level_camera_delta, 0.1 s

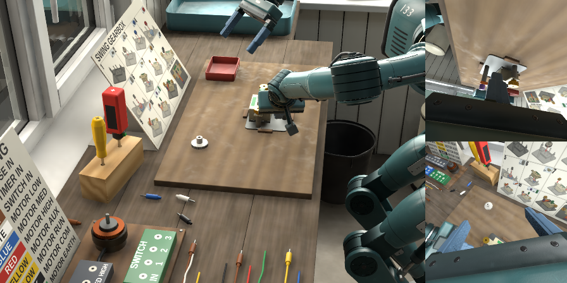R 48 720 1622, -62 69 -38, -54 -1 84, 110. L 149 886 1526, 1 74 67, -100 1 0, 0. Base. Camera 973, -1 54 84, 100 2 0

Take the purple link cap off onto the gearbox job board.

R527527500499524469500 L500500500500500500501
